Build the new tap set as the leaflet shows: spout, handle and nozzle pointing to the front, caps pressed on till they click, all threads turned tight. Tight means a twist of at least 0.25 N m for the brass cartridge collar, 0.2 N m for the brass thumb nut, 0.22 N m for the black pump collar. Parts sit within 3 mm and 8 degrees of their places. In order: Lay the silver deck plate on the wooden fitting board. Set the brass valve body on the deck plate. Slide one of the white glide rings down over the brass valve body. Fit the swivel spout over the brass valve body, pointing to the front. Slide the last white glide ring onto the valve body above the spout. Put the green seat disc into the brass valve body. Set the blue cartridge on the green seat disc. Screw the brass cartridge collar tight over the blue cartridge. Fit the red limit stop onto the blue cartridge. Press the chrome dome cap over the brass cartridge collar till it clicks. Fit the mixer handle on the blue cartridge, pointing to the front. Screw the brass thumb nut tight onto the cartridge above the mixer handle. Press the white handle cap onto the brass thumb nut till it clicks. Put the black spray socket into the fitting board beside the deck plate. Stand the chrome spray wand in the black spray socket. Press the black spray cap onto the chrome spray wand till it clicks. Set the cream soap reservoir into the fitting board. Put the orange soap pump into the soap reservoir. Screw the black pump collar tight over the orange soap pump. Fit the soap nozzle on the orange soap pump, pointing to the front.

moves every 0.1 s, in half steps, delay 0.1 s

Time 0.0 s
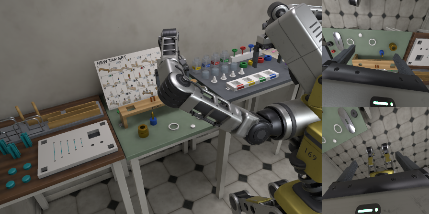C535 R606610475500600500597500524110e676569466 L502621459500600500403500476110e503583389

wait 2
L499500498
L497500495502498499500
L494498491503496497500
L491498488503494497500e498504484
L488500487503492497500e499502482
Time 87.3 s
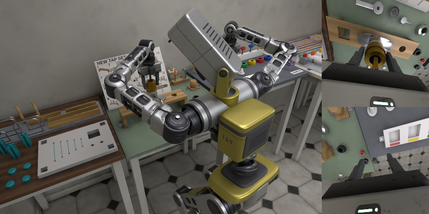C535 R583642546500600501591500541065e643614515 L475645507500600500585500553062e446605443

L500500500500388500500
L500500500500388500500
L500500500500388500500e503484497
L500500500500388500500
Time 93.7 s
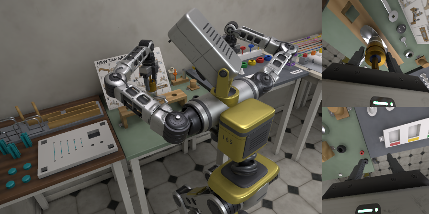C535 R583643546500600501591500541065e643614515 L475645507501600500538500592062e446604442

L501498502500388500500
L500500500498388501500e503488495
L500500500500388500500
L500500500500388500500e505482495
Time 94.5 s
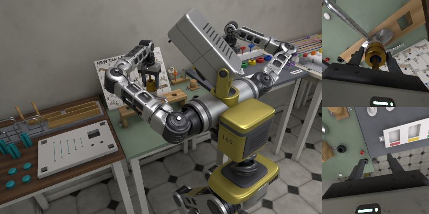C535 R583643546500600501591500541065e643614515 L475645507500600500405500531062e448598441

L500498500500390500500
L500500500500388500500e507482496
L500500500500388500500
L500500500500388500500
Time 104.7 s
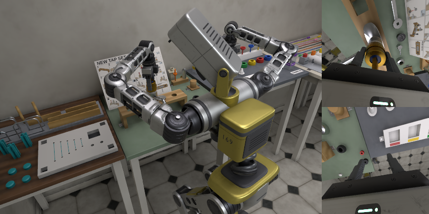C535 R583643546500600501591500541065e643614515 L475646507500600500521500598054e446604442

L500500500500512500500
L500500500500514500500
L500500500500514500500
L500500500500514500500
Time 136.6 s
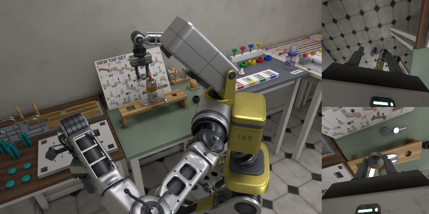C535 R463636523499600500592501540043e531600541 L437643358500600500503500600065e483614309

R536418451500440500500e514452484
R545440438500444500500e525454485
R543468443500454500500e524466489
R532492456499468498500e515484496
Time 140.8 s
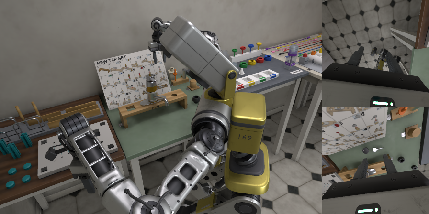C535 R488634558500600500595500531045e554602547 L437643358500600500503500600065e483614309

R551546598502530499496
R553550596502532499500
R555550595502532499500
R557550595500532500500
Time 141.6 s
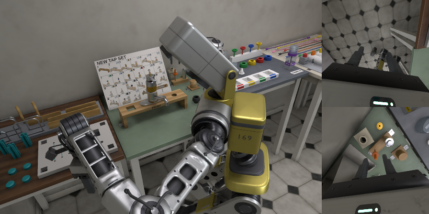C535 R512655598500600500599500485041e564614550 L437643358500600500503500600065e483614309

hold
hold
hold
hold
R521526534500512500500
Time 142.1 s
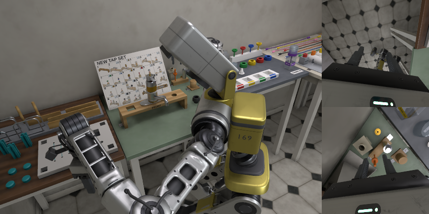C535 R513656600500600500598500482041e563615550 L437643358500600500503500600065e483614309

R541558566500526500500
R543586567500532500500
R532592549500530500500
R519584530500522500500
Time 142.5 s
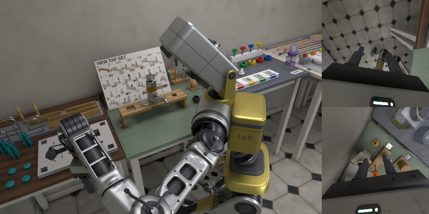C535 R520666610500600500595500468041e559617550 L437643358500600500503500600065e483614309

R508568514502512499500
R501542504502506501500
R500520500
R500506500
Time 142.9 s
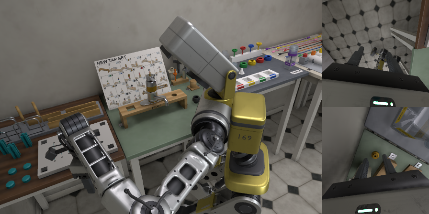C535 R522681614500600500590500457041e556621551 L437643358500600500503500600065e483614309

R500502500
hold
hold
R498518501e490498501
R498534499499500498500
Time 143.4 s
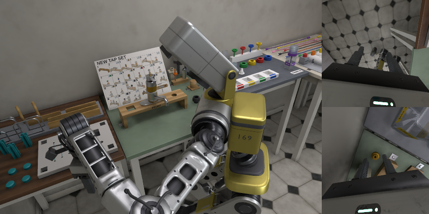C535 R522682614500600501590501457041e557622551 L437643358500600500503500600065e483614309

R500534500
R500526500
R500512500
hold
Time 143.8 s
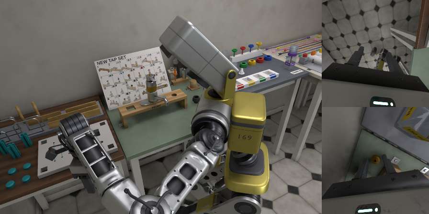C535 R522689614501600500590500457041e555623551 L437643358500600500503500600065e483614309

R500500500
hold
R500500500500500500479
hold
hold
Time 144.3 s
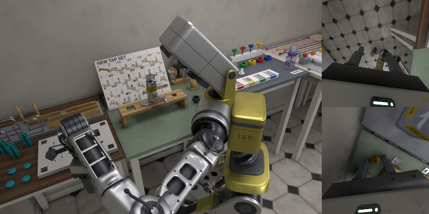C535 R522689614500600500590500457026e555623551 L437643358500600500503500600065e483614309

hold
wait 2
R499478498500492500500
R497452497500480500500
R496422493498464501500
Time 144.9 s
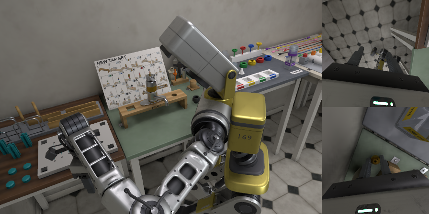C535 R522686614500600500592500461025e555622551 L437643358500600500503500600065e483614309

R492402486498450501500
R484394471500442500500
R476400457500440500500
R462420438499438498500
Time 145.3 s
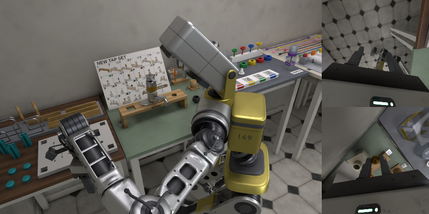C535 R519665610500600500600500497025e559617550 L437643358500600500503500600065e483614309

R451442420499438498500
R442464408500440500500
R439478403498440501500
R438486401498440501500e499488498
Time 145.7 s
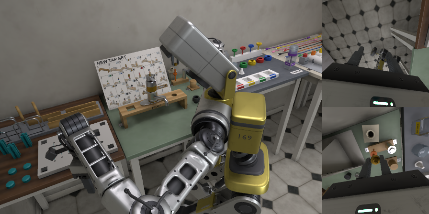C535 R508654592500600501591499541025e565615550 L437643358500600500503500600065e483614309

R438486401498438501500e489484499
R440476400498438501500
R442466402498440499500
R449456404498442501500
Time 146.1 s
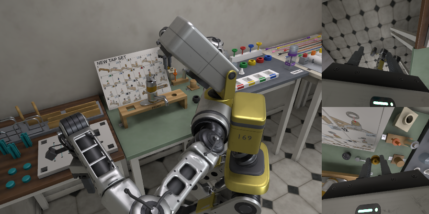C535 R496649571500600501563499577025e563612550 L437643358500600500503500600065e483614309

R454448405498446501500
R460444405498466501500
R464442404498486501500e463456487
R468442403
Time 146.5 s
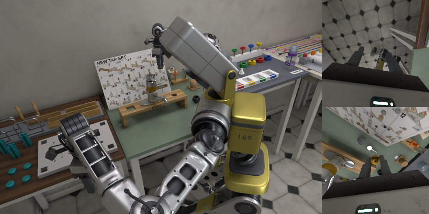C535 R486638551500600500536500593025e556606548 L437643358500600500503500600065e483614309

R469444401500500500500
R470450398
R472454398
R476460395e459454470
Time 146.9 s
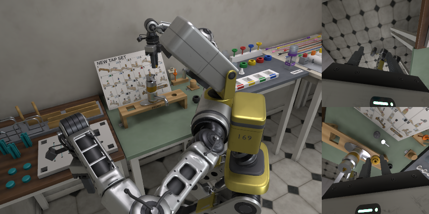C535 R480626530500600501535499594025e547597544 L437643358500600500503500600065e483614309

R477468399e460454467
R481480416
R487492437
R493502467
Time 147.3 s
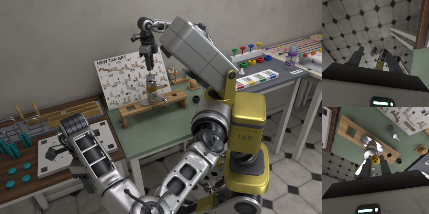C535 R475621510500600501535499594025e539588538 L437643358500600500503500600065e483614309

R497506488
hold
hold
hold
R498510501
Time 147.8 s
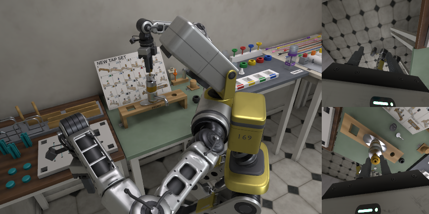C535 R475621507500600500535500594025e537587537 L437643358500600500503500600065e483614309

R496518501
R498518501
R500514500
R500512500
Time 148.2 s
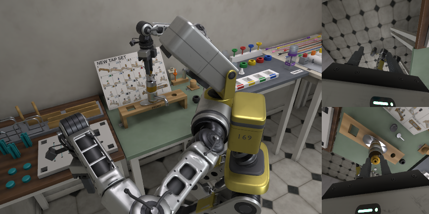C535 R474624507500600500535500594025e537589538 L437643358500600500503500600065e483614309

R500512500
R500508500
hold
R500502500
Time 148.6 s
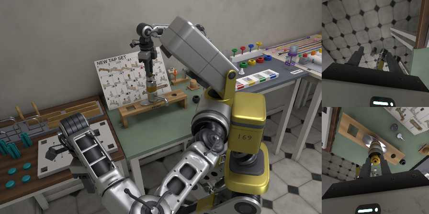C535 R474626507500600500535500594025e537590538 L437643358500600500503500600065e483614309

hold
R500502500500504500500
R500502500500530500500
R500502500500560500500e507488494
R500502500500588500500
R500502500500608500500e508482492
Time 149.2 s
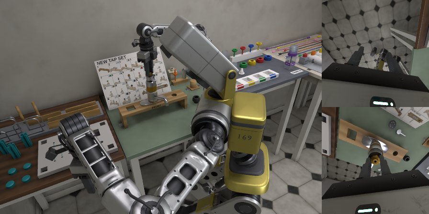C535 R474626507500600500555500584025e537589538 L437643358500600500503500600065e483614309

R500502500500618500500
R500502500500620500500e510478489
R500502500498620501500
R500502500500620500500
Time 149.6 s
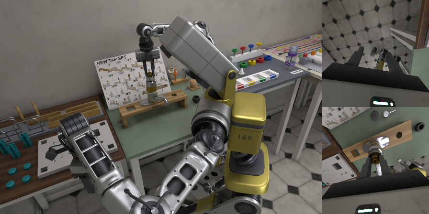C535 R474626507500600500599500516024e539585536 L437643358500600500503500600065e483614309

R498502501500620500500e508476485
R498502501500622500500
R498502501500622500500e504490493
R498502501500620500500
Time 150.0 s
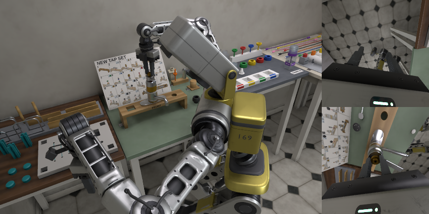C535 R475626507500600500575500433024e541580533 L437643358500600500503500600065e483614309

R498502501500620500500e500502500
R498502501500620500500e497506505
R498502501500620500500
R498502501500620500500e500500500
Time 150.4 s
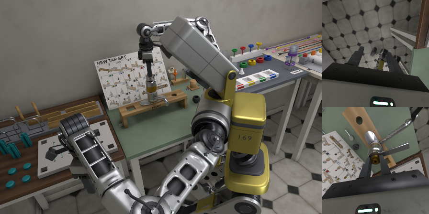C535 R475627507500600500496500400024e541580533 L437643358500600500503500600065e483614309

R498502501502620499500
R498502501500620500500e499504504
R498502501501620502500
R499502502500620500500e499504502
